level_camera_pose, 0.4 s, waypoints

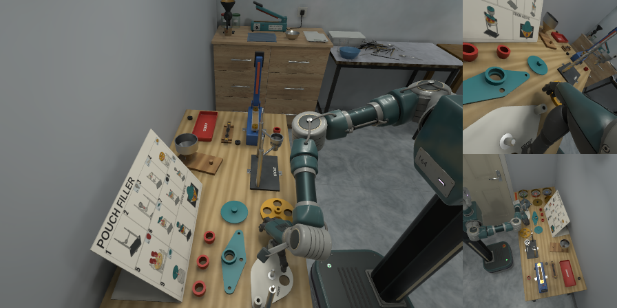R 125 701 385, 0 100 0, -34 0 94, 96, tips 15 -21 118, 21 115 119, 4 115 120, -13 116 117, -28 113 96. Base. Camera 734, 0 65 76, 100 0 0
R531675346500600500466500594096t500500500i500500500m500500500r500500500l500500500 B500500500

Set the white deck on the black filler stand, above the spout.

R530675344499600500479500598096t500507503i500494503m500497502r500497502l500497502
